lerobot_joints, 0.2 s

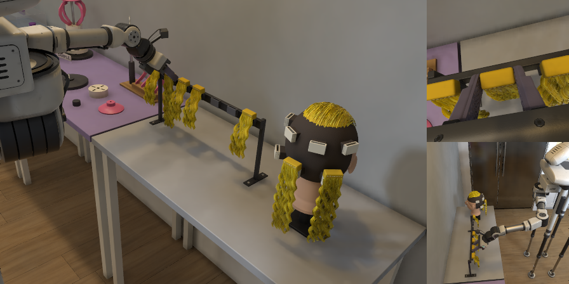R joints -84 93 98 75 80 38 8, 820 457 225, 71 5 -70, 8 -100 0, 41. Torso joints 688. Base. Camera 92 -644 739, 56 66 -50, 78 -62 6
{"j1.pos": -83.6, "j2.pos": 93.0, "j3.pos": 97.9, "j4.pos": 75.1, "j5.pos": 79.6, "j6.pos": 38.2, "j7.pos": 7.7, "grip.pos": 38, "t1.pos": 687.6, "forward.pos": 0.0, "left.pos": 0.0, "turn_left.pos": 0.0}

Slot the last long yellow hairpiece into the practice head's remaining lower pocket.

{"j1.pos": -83.6, "j2.pos": 93.1, "j3.pos": 97.9, "j4.pos": 75.1, "j5.pos": 79.6, "j6.pos": 38.2, "j7.pos": 7.6, "grip.pos": 27, "t1.pos": 687.6, "forward.pos": 0.1, "left.pos": 0.0, "turn_left.pos": 0.0}
